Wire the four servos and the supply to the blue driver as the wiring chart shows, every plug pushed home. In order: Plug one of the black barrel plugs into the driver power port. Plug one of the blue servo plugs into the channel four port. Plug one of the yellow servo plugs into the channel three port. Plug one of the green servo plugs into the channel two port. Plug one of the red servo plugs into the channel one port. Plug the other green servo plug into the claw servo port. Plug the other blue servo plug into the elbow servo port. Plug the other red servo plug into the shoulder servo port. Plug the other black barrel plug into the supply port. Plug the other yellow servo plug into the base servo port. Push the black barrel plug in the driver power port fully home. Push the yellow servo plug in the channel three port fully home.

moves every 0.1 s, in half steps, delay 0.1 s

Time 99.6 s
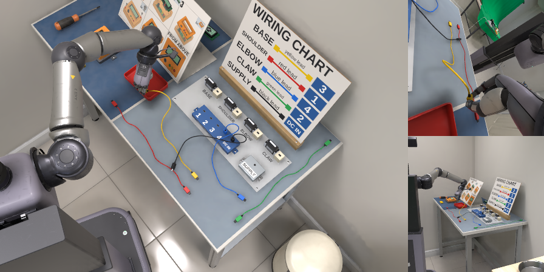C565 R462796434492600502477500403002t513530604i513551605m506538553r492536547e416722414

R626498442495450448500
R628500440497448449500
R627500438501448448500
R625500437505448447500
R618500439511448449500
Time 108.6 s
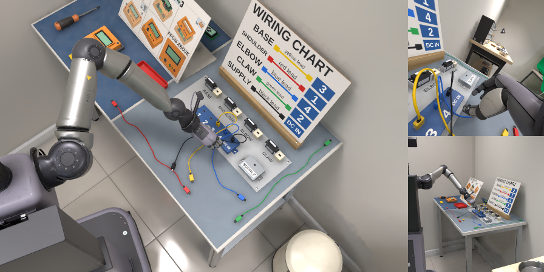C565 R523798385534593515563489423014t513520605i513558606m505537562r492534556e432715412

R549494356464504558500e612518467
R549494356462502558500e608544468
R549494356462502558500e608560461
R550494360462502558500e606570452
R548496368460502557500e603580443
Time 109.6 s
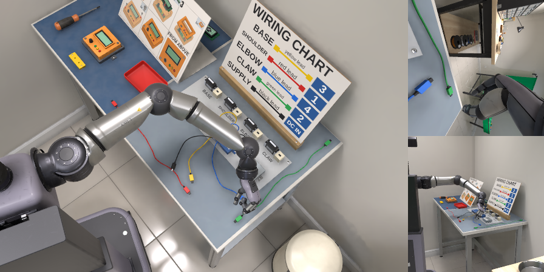C565 R540800330453579460565500424014t513520605i513558606m505537562r492534556e478736390

R502554488e511554478
R499542498
hold
hold
hold
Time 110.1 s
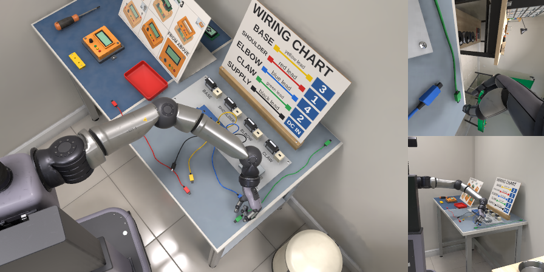C565 R541809327450575457566501424014t513520605i513558606m505537562r492534556e481746385

hold
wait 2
R496512501498502499500
R496524501e500522492
R496534501e501530490
R498534501501502498500e499532489
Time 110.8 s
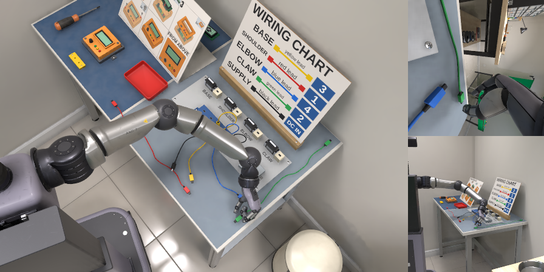C565 R541811327450575457565500424014t513520605i513558606m505537562r492534556e481747384

R496528501e503526490
R496518501e500520494
hold
R498502501
hold
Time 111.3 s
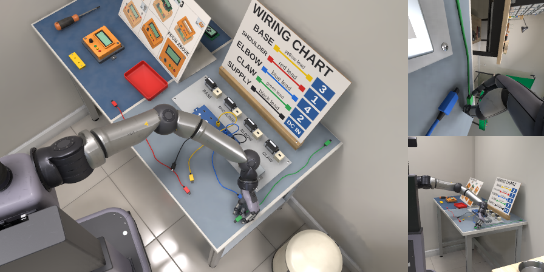C565 R541817327450576458564500423014t512520605i513558605m505537562r492534556e481752383

hold
Rt501501500
Rt502501499
Rt502506499i501496499
Rt502512497i502489497m500500498r500500498
R498498501t502517495i502483495m500500497
Rt502515495r500500497e498508501
Rm500500497
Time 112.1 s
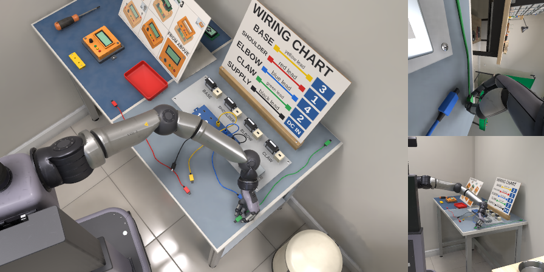C565 R541817327450576458564499423005t513527603i513553604m505537561r492534555e481752383

Rt501506499i501494499r500500498
R496498499t500501500i500498500m500500497r500500498
Rr500500498
Rt500504499i500496499m500500497r500500498
Ri501496499r500500498
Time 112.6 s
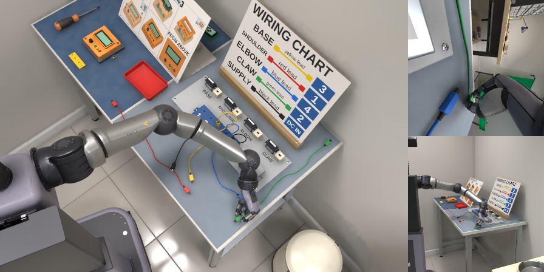C565 R541817327450576458564500423003t513528603i513551604m505537557r492534551e480753383

R498496501m500500498r500501498
R498482501i500497499m500501499
R496462499500502500500t500503500e492498512
R488436492501506498500e487490521
R476414482504512495500i500498500m500500501e486482527
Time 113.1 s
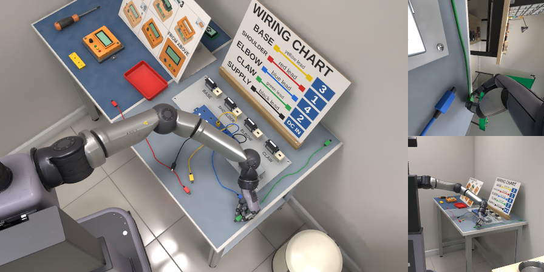C565 R541814327450576458564500423003t513528603i513551604m505538554r492535549e480753384

R456396464508524488500t501504499i501497499e487464530
R438384444512536481500t501505499i501495499
R421382428513546477500t501505498i501494498m500500499
R411382421514550473500t501507498i501493498r500501499
R407388420513554470500
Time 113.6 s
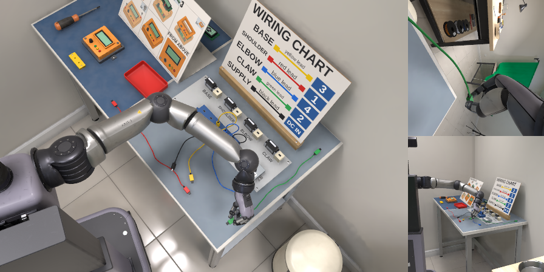C565 R532793319451583473548499412003t513529604i514551605m505537555r492535548e477746390

R403390419509556469500t500508498i501492498m500500499
R401394418507556469500
R399396418503556468500t500509497i501491497r500500499
R399398418502558467500t501509497
R397398417498558466500
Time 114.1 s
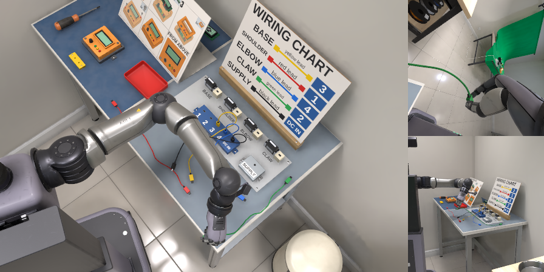C565 R512770302467594497508500400002t512529604i513550605m506538553r492536547e481742386

R397402419495558467500
R399410434493552469500t501508498i501493498
R416438502495528482500t501504499i500496499
R435466577499500496500t501503499i500497499m500500501r500500502
R452488634500478506500t501504499i501495499m500500502
